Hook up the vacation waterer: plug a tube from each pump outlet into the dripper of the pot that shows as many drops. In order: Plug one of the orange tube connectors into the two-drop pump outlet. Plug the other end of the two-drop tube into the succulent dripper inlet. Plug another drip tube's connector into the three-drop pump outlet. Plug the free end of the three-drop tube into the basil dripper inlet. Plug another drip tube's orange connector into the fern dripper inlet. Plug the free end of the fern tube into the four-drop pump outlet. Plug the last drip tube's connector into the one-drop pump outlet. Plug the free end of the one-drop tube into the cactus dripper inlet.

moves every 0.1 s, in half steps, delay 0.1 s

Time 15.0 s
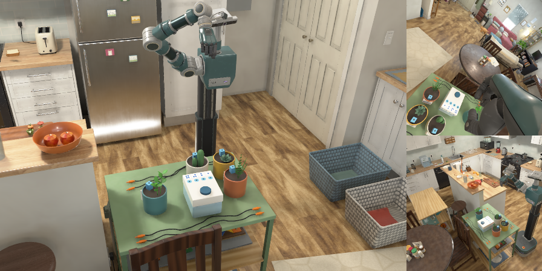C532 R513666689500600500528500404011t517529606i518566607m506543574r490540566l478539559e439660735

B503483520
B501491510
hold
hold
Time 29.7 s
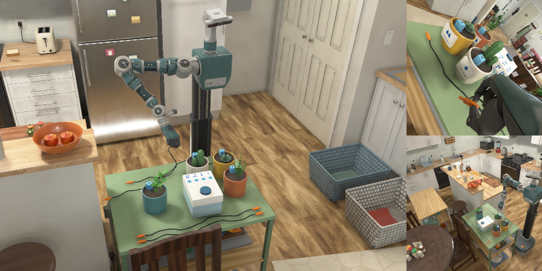C532 R462807709493599492574500433001t518535606i519556609m506545563r490543556l478542551e394708763

R484448425477472517500t503519489i504481485l501499501e509466482
R490450427477472517500i504480485m500500502r500500501e509474480
R498454432477474515500t503520488i505480484l500499501e505486486
R506456436475474513500r500500501e507496482
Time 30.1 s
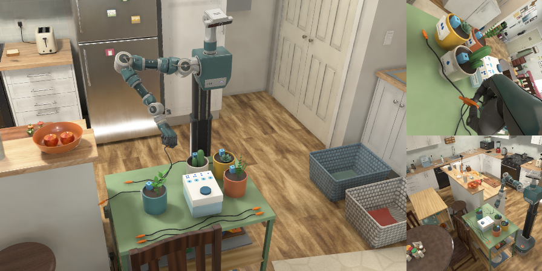C532 R458796692485595474586500449000t518535606i519556609m506545565r490542557l478541552e396702760

R513464443473474513500t502521487i505479483
R517468447473474511500
R523470449473474509500t502522486i505478482
R529474452473474509500
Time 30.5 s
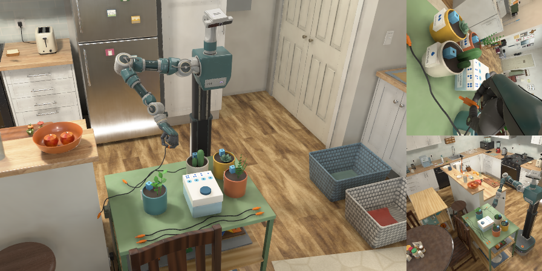C532 R462788676485586451595500470000t518535606i519556609m506545565r490542558l478541553e397703756

R535476456474474507500t503523485i505477481m500500499r500500499
R540478458474474505500
R546482461474474505500t503524485i505476480l501501499
R548486465474474505500
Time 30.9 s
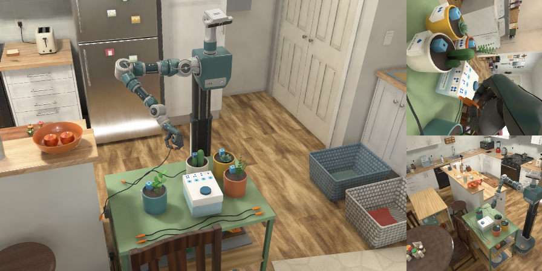C532 R469783667492576435599500487000t518535606i519556609m506545564r490542558l478541553e397708752

R554488467472474502500t504524483i506475478
R558490467472474500500
R560492469472474498500t503525482i506475477
R560492471472474496500
